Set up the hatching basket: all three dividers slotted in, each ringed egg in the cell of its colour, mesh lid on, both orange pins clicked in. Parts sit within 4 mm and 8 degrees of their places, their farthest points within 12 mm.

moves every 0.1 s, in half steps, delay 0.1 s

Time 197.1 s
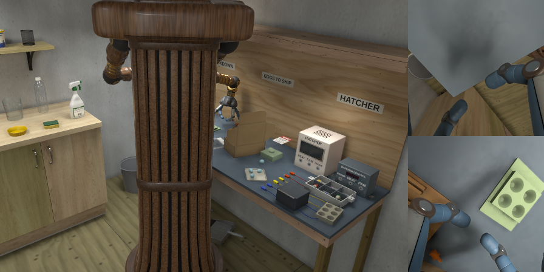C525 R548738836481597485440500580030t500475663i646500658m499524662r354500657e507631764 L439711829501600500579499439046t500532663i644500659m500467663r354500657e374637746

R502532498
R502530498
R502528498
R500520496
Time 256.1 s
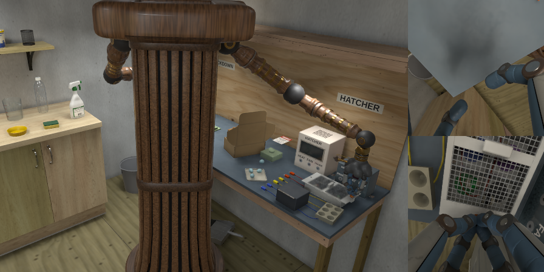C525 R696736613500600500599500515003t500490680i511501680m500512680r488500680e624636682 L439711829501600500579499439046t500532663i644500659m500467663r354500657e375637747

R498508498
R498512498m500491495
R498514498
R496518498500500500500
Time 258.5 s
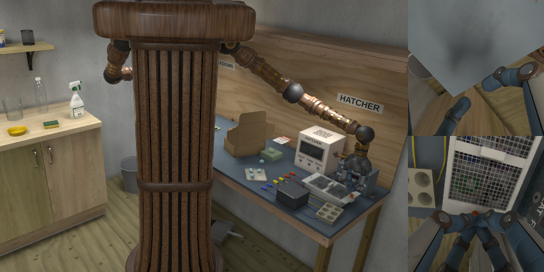C525 R695729615501600500599499514013t500482679i515500677m500515677r485500677e624636686 L439711829500600500579500439028t500524663i643500660m500476663r354500657e375637747

R456432574500504502500i511500501e479494599 Lt500497498i501500499m500505497r504500503
R450434583500504502500i505500501e467498604 Lt500499500i503500497m500501500r501500500
R448436587500506502500e461498600 Lt500498499i502500498m500503498r501500501
R450438589502506502500e459494596 Lt500497498i499500501m500505497r505500504
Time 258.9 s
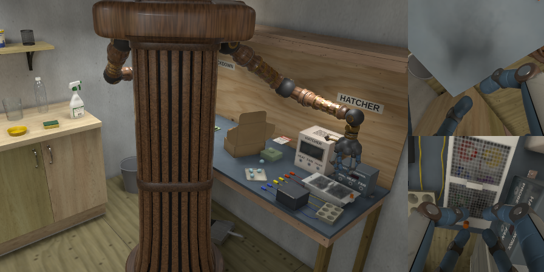C525 R685714632501600499599499511038t500471679i528500679m500528679r471500679e618636708 L439711830501600500579499439023t500522662i642500661m500479662r356500659e375637747

R451440593502504502500e455492592 Lt500500501i505500496m500499501r498500499
R451444595502504504500e450490591 Li505500496
R453446594500506504500e448486587
R455450594e446484583
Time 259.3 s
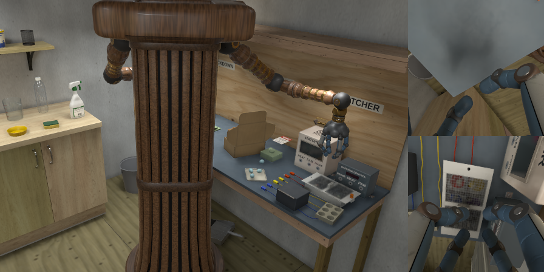C525 R675702652501600499600499508038t500471679i529500679m500529679r471500679e608634728 L439711829500600500579499439023t500521663i644500659m500479662r354500658e375637747

R455452598502504502500e442482579
R455454600502506502500e438480577
R455456602e432476576
R455460604500506504500e428474574
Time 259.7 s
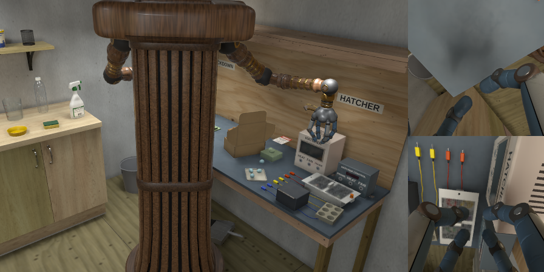C525 R665691674501600499600499504038t500471679i529500679m500529679r471500679e594631746 L439711829500600500579499439024t500521663i646500658m500478663r354500658e375637747

R455464608502506502500e423474570
R455468608502506502500e417474566
R453474606500508502500e415474558
R453478606500508502500e413472554
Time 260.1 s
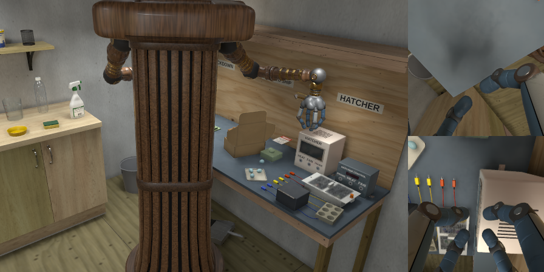C525 R655684698501600499600499499038t500471679i529500679m500529679r471500679e577626761 L439711830500600500579499439024t500521663i646500658m500478663r354500658e375637747

R451484607502508502500e410474549
R449488607502510502500e406472543
R447494605500512502500e404474537
R443498605500514502500e401474531
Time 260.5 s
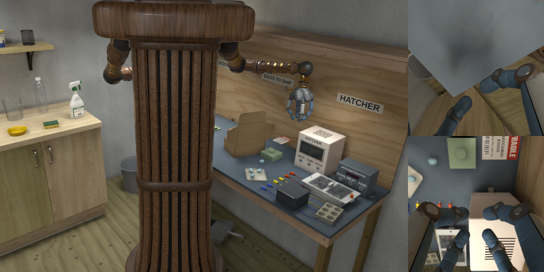C525 R645681721500600499600499492038t500471679i529500679m500529679r471500679e557620771 L439711830501600500579499439024t500521663i646500658m500478663r354500658e375637747

R439502603502514502500e399476525
R435504599502516500500e399474519 L504502492500502500500
R431508594500518500500e399474513 L519510481500508500500
R426510590500518500500e400474507 L536520468500516500500
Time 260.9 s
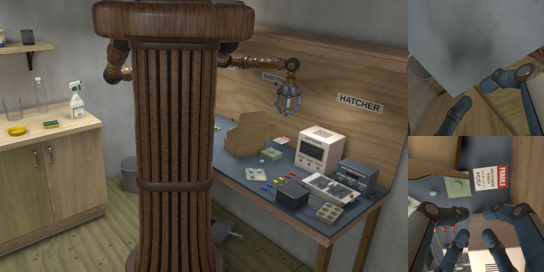C525 R631683744500600499598500480038t500471679i529500679m500529679r471500679e536615777 L440711829500600500578499438024t500521663i646500658m500478663r354500658e375637747

R422510584502518500500 L552528457502522500500
R418510578502520500500 L560534451502524500500
R412508577502522502500 L562536449500526500500
R404510573500524502500 L563536447500526500500e528514501
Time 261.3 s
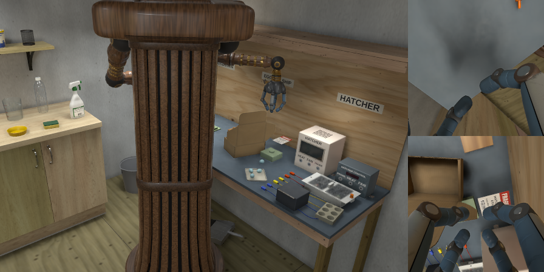C525 R614685763501600500594499465038t500471679i529500679m500529679r471500679e514610777 L452718820500600500567500426024t500521663i646500658m500478663r354500658e378641745

R399510569500524500500e399468481 L566536449500526500500e528510501
R397512563500524500500e403466477 L564536449500526498500e532512500
R399510559502526500500 L563536447500526498500e534514498
R399510555502526500500 L563538447500526500500e536512500
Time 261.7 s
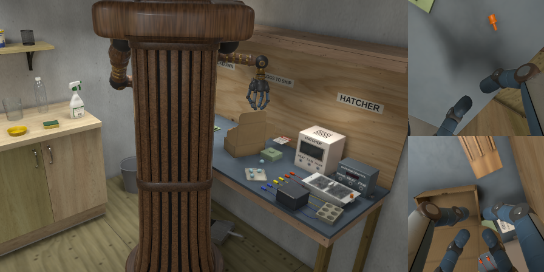C525 R592688778500600499586499448038t500471679i529500679m500529679r471500679e492603773 L466727809500600500551500414024t500522663i646500658m500478663r354500658e384644744

R397510555500524502500 L564540449500526500500
R397514553500524502500 L560546453500526498500
R403514553500522500500 L552556457500526498500
R414512544500520500500 L540560466502524500500
